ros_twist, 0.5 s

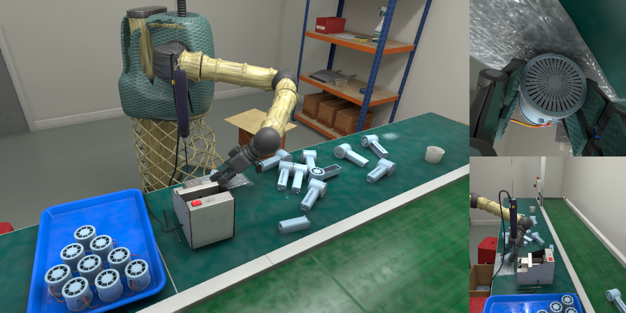R 438 -593 44, -68 -1 -73, -3 -100 4, 52. Camera 721 -1447 672, -22 82 -52, 96 28 2

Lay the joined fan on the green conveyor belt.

twist: {linear: {x: 0.001, y: -0.001, z: -0.003}, angular: {x: 0.00, y: 0.00, z: 0.00}}
gripper: {position: 0.067}
